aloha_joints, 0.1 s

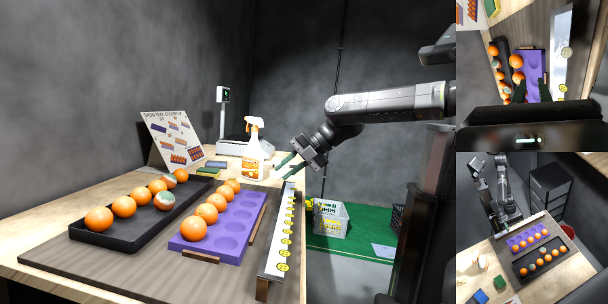R joints 112 2 96 27 44 -130, -96 -422 127, 6 -69 -72, -6 71 -70, 24. Torso joints 285. Base. Camera 628 -317 319, -91 -36 -19, -37 93 5
[1.947, 0.036, 1.677, 0.464, 0.769, -2.262, 0.22, 0.285, 0.000, 0.000, 0.000]

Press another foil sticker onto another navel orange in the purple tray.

[1.826, 0.123, 1.589, 0.310, 0.783, -2.063, 0.15, 0.285, 0.000, 0.000, 0.000]
